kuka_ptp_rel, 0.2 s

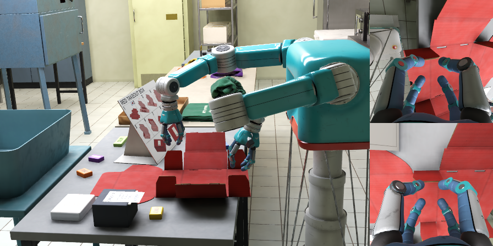R joints 84 30 -86 62 97 -79 -88, 551 -136 123, -6 0 -100, -71 70 4, 36, tips 0 -25 123, 24 0 123, 0 25 123, -24 0 123. L joints 76 37 -88 136 53 -91 -18, 311 109 118, 33 0 -94, 66 72 23, 36, tips 0 25 123, 24 0 123, 0 -24 123, -25 0 123. Torso joints 487. Base. Camera 333 1661 714, 9 -96 -28, -100 -8 -4

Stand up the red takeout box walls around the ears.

R: GRIP(36.4)
L: PTP_REL {A1 -0.18, A2 0.07, A3 -0.34, A4 0.78, A5 -0.86, A6 -0.47, A7 0.68}
L: GRIP(36.3)
